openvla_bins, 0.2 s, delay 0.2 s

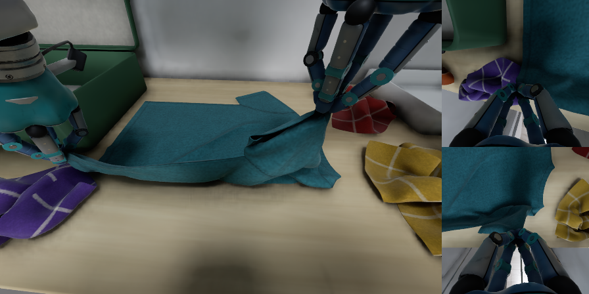R 123 -57 179, 0 71 71, 65 54 -54, 0, tips 0 -6 124, 7 0 125, 0 7 126, -5 0 128. L -244 7 235, -31 65 69, 72 -31 62, 0, tips 0 8 124, 4 0 126, 0 -5 124, -8 0 127. Base. Head -8 45. Camera 1053, 0 -71 -71

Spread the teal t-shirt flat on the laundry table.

129 122 140 122 128 128 0 128 128 128 128 128 128 128 128 128 128 128 128 128 123 134 125 126 128 0 128 128 128 128 128 128 128 128 128 128 128 128 128 128 128 128 128
